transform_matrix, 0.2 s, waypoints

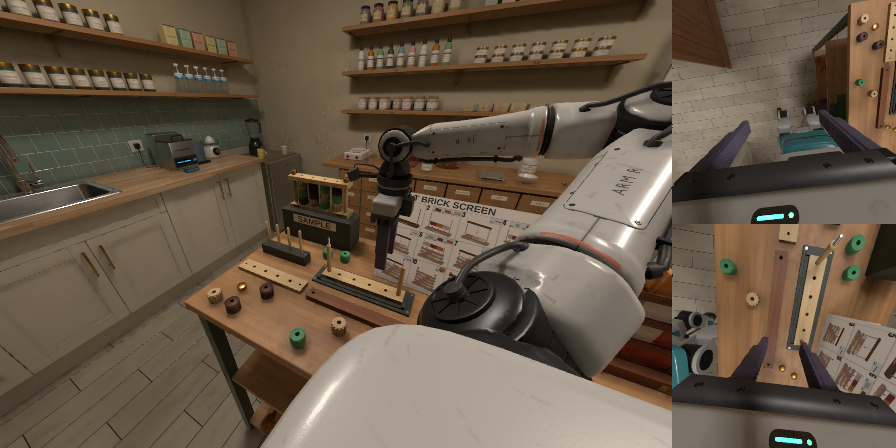R 206 -526 198, 0 -1 -100, 0 -100 1, 58. L 363 85 492, 0 0 -100, 0 -100 0, 128. Base. Head -63 29. Camera 111 -81 526, 40 -78 -48, -89 -45 0
right matrix: 1.000 -0.003 0.000 0.206 -0.003 -1.000 -0.009 -0.526 0.000 0.009 -1.000 0.198; gripper: 0.058
left matrix: 1.000 0.000 0.001 0.363 0.000 -1.000 0.000 0.085 0.001 0.000 -1.000 0.492; gripper: 0.128
base: 0.000 0.000 0.000
head: -1.099 0.500

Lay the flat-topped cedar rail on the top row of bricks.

right matrix: 1.000 -0.002 0.005 0.223 -0.002 -1.000 -0.004 -0.500 0.005 0.004 -1.000 0.183
left matrix: 1.000 0.000 0.000 0.363 0.000 -1.000 0.000 0.085 0.000 0.000 -1.000 0.492
